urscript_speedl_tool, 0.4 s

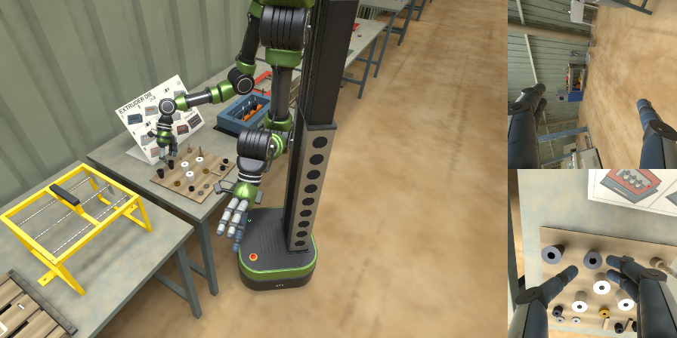R -384 913 1053, 0 100 0, 26 0 96, 40, tips 0 -29 145, 12 28 147, -12 27 146. L -48 600 400, -27 34 -90, 10 94 33, 126, tips 0 75 145, 12 -74 147, -12 -74 147. Base. Camera 1846, 1 68 73, 100 -1 0

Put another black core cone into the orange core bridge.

speedl(in_tool([0.005, 0.001, 0.068, 0.00, 0.00, 0.00]), a=5) # right
rq_move(174) # right
set_thumb([0.000, 0.000, 0.000]) # right
set_index([0.000, 0.000, 0.000]) # right
set_middle([0.000, 0.000, 0.000]) # right
speedl(in_tool([0.000, 0.000, 0.000, 0.00, 0.00, 0.00]), a=5) # left
rq_move(0) # left
set_thumb([0.000, 0.000, 0.000]) # left
set_index([0.000, 0.000, 0.000]) # left
set_middle([0.000, 0.000, 0.000]) # left
set_base([0.000, 0.000, 0.000])
